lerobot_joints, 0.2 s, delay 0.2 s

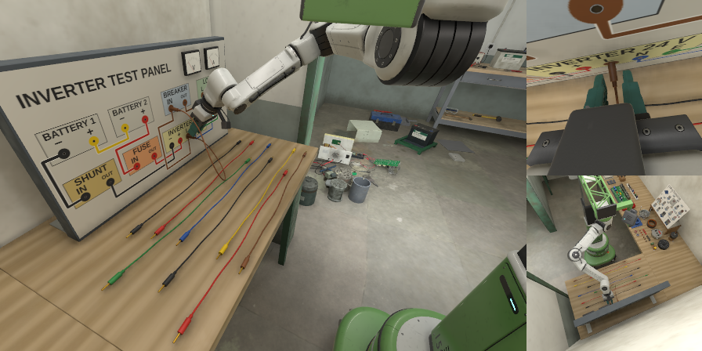R joints 63 91 -124 104 41 -37 73, 932 -173 140, 58 0 -81, 0 -100 -1, 24. Torso joints 533. Base. Camera 388 475 518, 31 -76 -57, -91 -41 5
{"j1.pos": 62.6, "j2.pos": 91.1, "j3.pos": -123.8, "j4.pos": 104.0, "j5.pos": 40.9, "j6.pos": -37.1, "j7.pos": 72.9, "grip.pos": 26, "t1.pos": 533.1, "forward.pos": 0.0, "left.pos": 0.0, "turn_left.pos": 0.0}

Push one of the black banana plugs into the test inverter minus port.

{"j1.pos": 68.2, "j2.pos": 91.2, "j3.pos": -121.3, "j4.pos": 109.4, "j5.pos": 38.5, "j6.pos": -48.8, "j7.pos": 84.9, "grip.pos": 26, "t1.pos": 535.3, "forward.pos": 0.2, "left.pos": 0.0, "turn_left.pos": 0.0}
